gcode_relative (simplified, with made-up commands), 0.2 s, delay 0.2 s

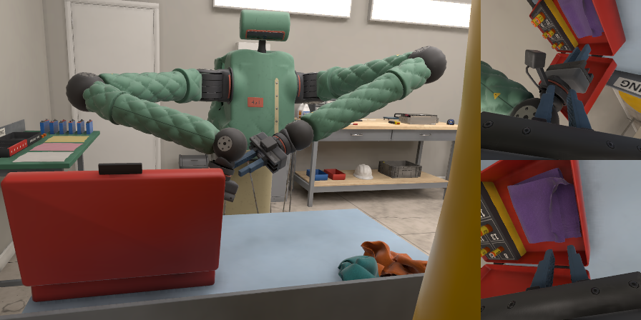R 755 -340 140, 7 -34 -94, 1 94 -34, 22. L 720 -237 268, 28 -88 -38, 74 45 -50, 22. Base. Camera 1623 -450 504, -95 23 -22, 22 97 4

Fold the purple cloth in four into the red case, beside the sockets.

T2 G91 G1 X46.4 Y55.2 Z-7.4 A0.8 B3.8 C12.1 S21.5
